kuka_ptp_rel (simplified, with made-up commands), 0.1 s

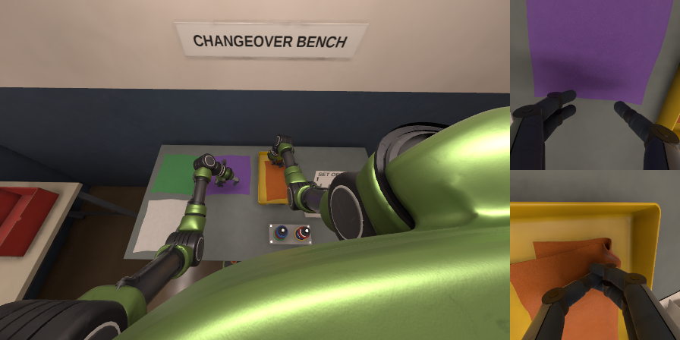R joints 17 17 61 21 -76 91, 528 -369 19, -13 -31 -94, -36 -87 34, 0, tips 0 1 142, 12 1 144, -12 -1 144. L joints -22 15 73 40 -88 89, 495 -26 87, 0 0 -100, -36 -93 0, 54, tips 0 36 146, 12 -35 147, -12 -34 146. Torso joints 820. Base. Head -22 62. Camera 94 -25 957, 43 -17 -88, -37 -93 0

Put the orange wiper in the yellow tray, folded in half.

L: GRIP(54.4)
